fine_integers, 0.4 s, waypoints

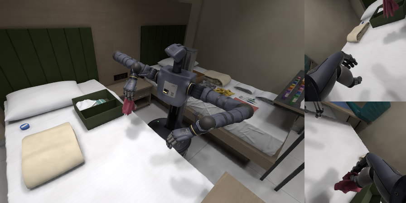R 446 -118 876, 7 2 -100, 94 34 7, 2, tips 13 30 123, 21 45 124, 4 47 125, -12 47 121, -28 49 109. L 530 290 801, 11 -13 -98, -62 76 -17, 40, tips 15 -19 124, 21 -75 125, 4 -74 125, -12 -75 121, -27 -77 109. Base. Camera 1055 478 1437, -68 -47 -56, -60 79 7
44617,-11805,87564,17769,25384,887,189,1322,2951,12308,2058,4540,12386,402,4739,12523,-1242,4704,12120,-2795,4890,10942,53035,28975,80141,-10313,28913,-2521,4030,1503,-1928,12435,2093,-7468,12540,381,-7449,12510,-1215,-7468,12141,-2714,-7674,10939,0,0,0

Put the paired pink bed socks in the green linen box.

44323,-27871,89140,22023,21708,784,0,1974,6588,10606,1841,2559,11242,506,3609,11821,-1240,4787,12115,-2770,4967,10941,53021,28979,80138,-10314,28908,-2511,4005,1500,-1937,12436,2048,-7538,12545,378,-7523,12520,-1213,-7473,12138,-2714,-7689,10939,10,5,-1
